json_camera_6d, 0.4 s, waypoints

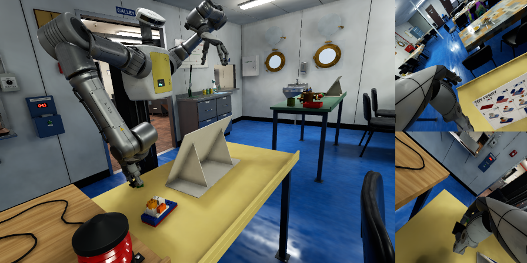R -242 197 747, 11 94 33, -75 -14 65, 13, tips 16 30 123, 18 70 124, 7 49 68, -11 46 61. L 76 -346 982, 0 94 34, -86 -17 48, 104, tips 9 10 133, 25 -112 135, 6 -113 135, -11 -113 131. Base. Camera 477, -8 -96 -27
{"right": {"position": [-0.242, 0.197, 0.747], "rotation": [-0.657, 0.320, -0.682, -0.746, -0.143, 0.651], "gripper": 0.013, "thumb": [0.016, 0.030, 0.123], "index": [0.018, 0.070, 0.124], "middle": [0.007, 0.049, 0.068], "ring": [-0.011, 0.046, 0.061]}, "left": {"position": [0.076, -0.346, 0.982], "rotation": [-0.508, 0.295, -0.809, -0.861, -0.171, 0.479], "gripper": 0.104, "thumb": [0.009, 0.010, 0.133], "index": [0.025, -0.112, 0.135], "middle": [0.006, -0.113, 0.135], "ring": [-0.011, -0.113, 0.131]}, "base": [0.000, 0.000, 0.000]}

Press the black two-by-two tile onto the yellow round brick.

{"right": {"position": [-0.179, 0.206, 0.687], "rotation": [-0.528, 0.328, -0.783, -0.844, -0.098, 0.528], "gripper": 0.000, "thumb": [0.017, 0.038, 0.120], "index": [0.019, 0.062, 0.121], "middle": [0.007, 0.049, 0.068], "ring": [-0.011, 0.046, 0.061]}, "left": {"position": [0.076, -0.346, 0.982], "rotation": [-0.508, 0.294, -0.809, -0.861, -0.171, 0.479], "gripper": 0.104, "thumb": [0.009, 0.010, 0.133], "index": [0.025, -0.112, 0.135], "middle": [0.006, -0.113, 0.135], "ring": [-0.011, -0.113, 0.131]}, "base": [0.000, 0.000, 0.000]}
